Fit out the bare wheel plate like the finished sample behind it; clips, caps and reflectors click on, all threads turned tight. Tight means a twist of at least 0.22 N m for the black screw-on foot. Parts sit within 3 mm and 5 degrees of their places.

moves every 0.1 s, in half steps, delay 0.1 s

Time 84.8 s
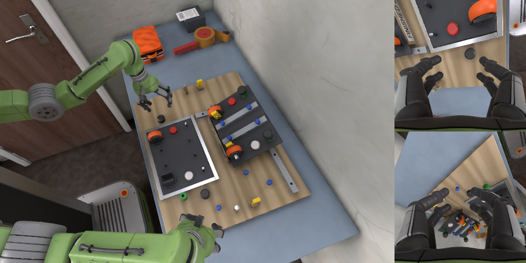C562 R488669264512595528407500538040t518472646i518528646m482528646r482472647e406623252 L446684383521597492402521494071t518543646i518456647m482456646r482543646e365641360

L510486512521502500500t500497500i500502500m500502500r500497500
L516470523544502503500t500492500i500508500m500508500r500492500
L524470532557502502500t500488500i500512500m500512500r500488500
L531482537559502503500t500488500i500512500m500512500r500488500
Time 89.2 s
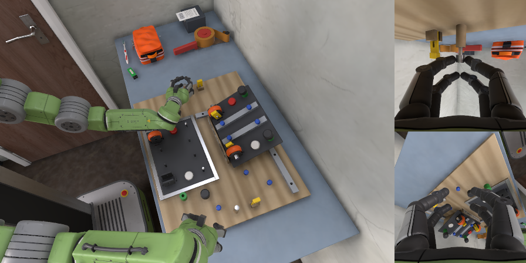C562 R489670264512595528407500538040t518472646i518528646m482528646r482472647e406623252 L471690415519531593402500520015t518515647i518484647m482493647r482508647e384649351

Lt500481492i500526488m500524486r500476486
Lt500497499i500505498m500507497r500494497
Lt500486493i500521490m500523487r500478487
Lt500475486i500536478m500537474r500464475
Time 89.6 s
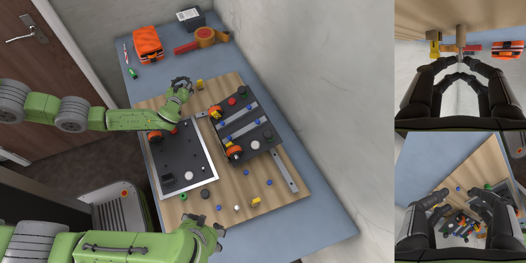C562 R489670264512595528407500538040t518472646i518528646m482528646r482472647e406623252 L471690415519531593402500520011t518513646i518486646m482495646r482506646e384649351

Lt500470481i500542471m500542466r500458467
hold
Lt500471482
hold
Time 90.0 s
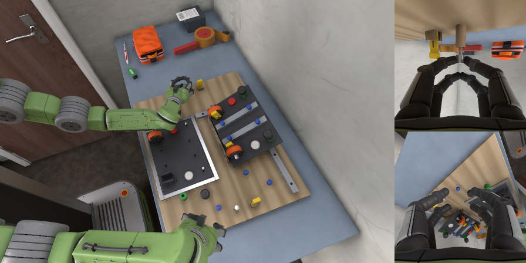C562 R489669264512595528407500538040t518472646i518528646m482528646r482472647e406623252 L471690415519531593402500520009t518511645i518487645m482496646r482505645e384649351

hold
L499490498
L499480498
L499468498
L496460498
